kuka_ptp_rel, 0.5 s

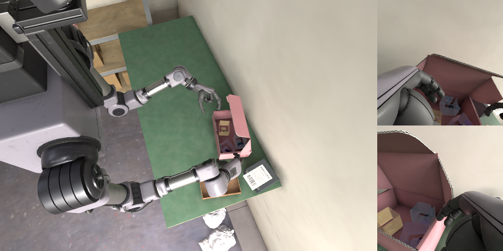R joints -1 -2 100 29 -58 9, 496 -147 113, 5 59 -80, 100 -7 1, 70, tips 15 4 124, 24 89 125, 5 89 125, -11 40 66, -27 38 59. L joints 2 -3 108 42 -69 21, 495 86 203, -3 -82 -56, -100 -1 8, 60, tips 15 -9 124, 24 -84 126, 5 -84 126, -11 -40 66, -27 -38 59. Torso joints 634. Base. Camera 267 -379 1057, 10 43 -90, 95 -30 -3

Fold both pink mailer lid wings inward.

R: PTP_REL {A1 -0.29, A2 0.58, A3 0.81, A4 0.56, A5 -1.16, A6 2.01}
R: GRIP(64.8)
R: SET_thumb({thumb_x 0.0, thumb_y 4.2, thumb_z 0.0})
R: SET_index({index_x -0.5, index_y -3.7, index_z 0.0})
R: SET_middle({middle_x 0.0, middle_y -3.6, middle_z 0.0})
L: PTP_REL {A1 0.60, A2 1.37, A3 -0.78, A4 2.65, A5 0.65, A6 -5.21}
L: GRIP(56.3)
L: SET_thumb({thumb_x 0.1, thumb_y -3.5, thumb_z 0.0})
L: SET_index({index_x 0.0, index_y 2.0, index_z 0.0})
L: SET_middle({middle_x 0.0, middle_y 4.4, middle_z -0.1})
